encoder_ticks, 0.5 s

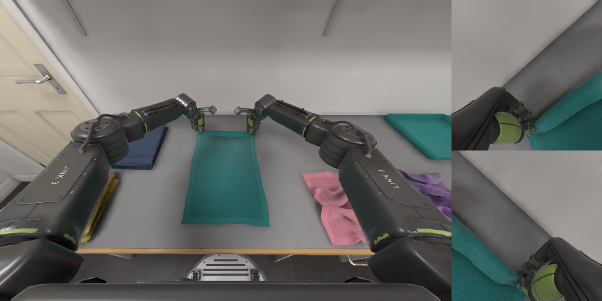R joints 79 16 -89 48 66 -52 34, 693 -125 828, -7 0 -100, 99 10 -7, 1, tips 15 34 124, 22 50 125, 5 50 126, -13 47 122, -27 49 110. L joints 83 16 -98 47 73 -49 35, 695 126 830, -7 0 -100, -99 10 7, 0, tips 15 -44 125, 22 -56 127, 1 -52 127, -13 -47 121, -28 -49 109. Torso joints 380. Base. Head 0 49. Camera 103 0 1346, 66 0 -75, 0 -100 0
2946,2231,1035,2592,2797,1457,2432,1,15,34,124,22,50,125,5,50,126,-13,47,122,-27,49,110,2989,2228,933,2588,2879,1495,2449,0,15,-44,125,22,-56,127,1,-52,127,-13,-47,121,-28,-49,109,380,0,0,2048,2048,2602

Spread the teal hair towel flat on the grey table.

2942,2238,1032,2607,2781,1468,2449,0,19,66,108,20,36,118,5,45,121,-13,53,122,-29,55,110,2987,2237,927,2606,2857,1510,2474,0,19,-73,108,19,-38,118,4,-44,121,-13,-52,122,-29,-54,110,380,0,0,2048,2048,2602
